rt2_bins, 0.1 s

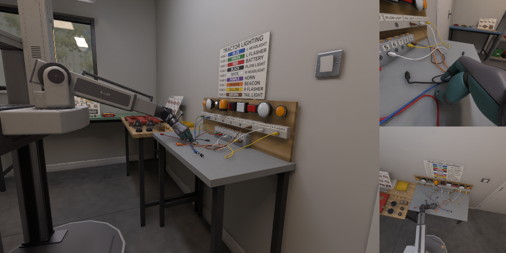R 694 172 803, 57 1 -82, 16 -98 10, 11, tips 15 26 122, 15 68 123, 6 36 87, -9 31 78, -18 31 69. Base. Camera 440 -928 1074, 21 96 -17, 98 -21 2

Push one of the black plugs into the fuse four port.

0 128 128 132 128 128 128 224 128 128 128 128 128 128 128 128 128 128 128 128 128 128 129 128 128 128
